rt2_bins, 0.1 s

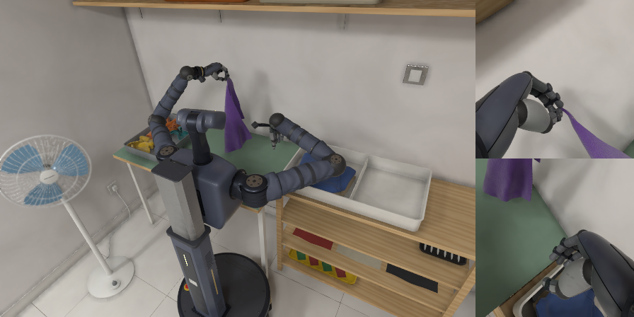R 480 -89 1003, 0 1 -100, 87 49 0, 32, tips 15 24 124, 21 70 125, 4 70 125, -12 71 121, -28 72 109. L 586 245 1264, 59 -26 -76, -69 33 -65, 0, tips 15 -42 122, 23 -56 125, 6 -50 123, -10 -43 56, -22 -42 51. Base. Camera -640 -687 1880, 64 48 -60, 54 -84 -9

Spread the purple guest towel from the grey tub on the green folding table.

0 128 128 128 128 128 128 170 128 128 128 128 128 128 128 128 128 128 128 128 128 128 128 126 126 128 129 129 118 255 128 128 128 128 128 128 128 128 128 128 128 128 128 128 128 128 128 128
